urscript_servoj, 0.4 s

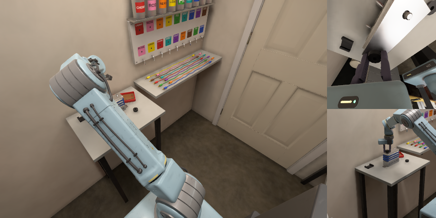R joints -16 45 -40 81 9 76 173, 643 -68 120, 0 0 -100, -68 -73 0, 28. Torso joints 463. Base. Camera -1 127 635, 52 -50 -69, -70 -72 0
servoj([-0.2811, 0.7864, -0.6965, 1.4145, 0.1535, 1.3297, 3.0247])
rq_move(156)
set_torso([0.463])
set_base([0.000, 0.000, 0.0000])

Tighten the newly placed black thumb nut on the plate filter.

servoj([-0.2813, 0.7843, -0.6936, 1.4174, 0.1520, 1.3268, 3.0190])
rq_move(120)
set_base([0.000, 0.000, -0.0002])
